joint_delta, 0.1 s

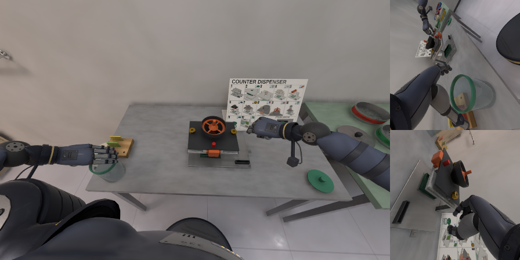R joints 67 53 -81 105 84 -31 -48, 562 -123 171, 49 11 -87, 6 99 16, 15, tips 15 25 124, 15 68 125, 7 43 74, -10 40 66, -22 39 59. L joints 88 127 -115 116 129 -49 -113, 254 476 139, 36 7 -93, -36 93 -6, 96, tips 14 27 114, 21 -121 115, 4 -121 116, -12 -122 112, -28 -117 92. Torso joints 690. Base. Head 17 50. Camera 124 22 656, 61 19 -77, 29 -96 0

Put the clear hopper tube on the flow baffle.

R489505501486523507459501t500500500i500500500m500500500r500499499l500500500 L499499501501499501502500t502500500i500501500m500500500r500500500l500499499
